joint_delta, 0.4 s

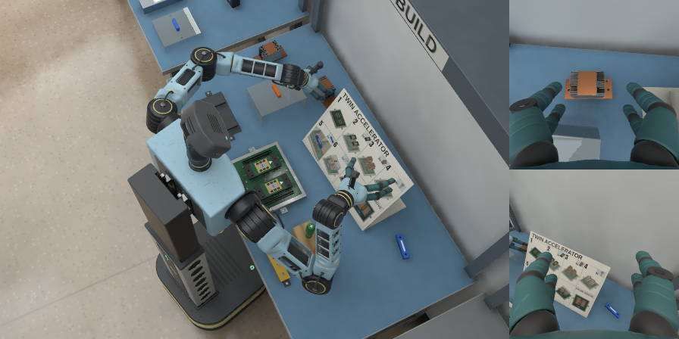R joints 17 47 43 144 -112 99 -86, 415 -352 1291, 92 11 -37, 20 -96 21, 112, tips 19 -66 131, 19 66 131, -19 66 131, -19 -66 131. L joints 75 29 -86 78 -130 55 -41, 672 110 967, 61 -11 -78, -18 -98 0, 89, tips 19 53 131, 19 -52 131, -19 -52 131, -19 53 131. Torso joints 755. Base. Camera -291 -677 2907, 26 32 -91, 77 -64 -1

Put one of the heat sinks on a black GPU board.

R500499501501501500499500 L474453496379465407480501t500501499i500500500m500500500r500500500 B500500500
